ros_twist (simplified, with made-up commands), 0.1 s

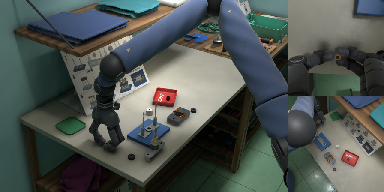R 660 -528 6, 0 0 -100, -79 61 0, 1, tips 0 -14 159, 15 9 160, -15 11 160. Base. Camera 592 629 904, -5 -86 -50, -100 4 3

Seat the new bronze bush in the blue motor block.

twist: {linear: {x: 0.000, y: 0.000, z: 0.000}, angular: {x: 0.00, y: 0.00, z: 0.00}}
gripper: {position: 0.000}
thumb: {thumb_x: 0.000, thumb_y: 0.000, thumb_z: 0.000}
index: {index_x: 0.000, index_y: 0.000, index_z: 0.000}
middle: {middle_x: 0.000, middle_y: 0.000, middle_z: 0.000}
cmd_vel: {linear: {x: 0.000, y: 0.000}, angular: {z: 0.00}}
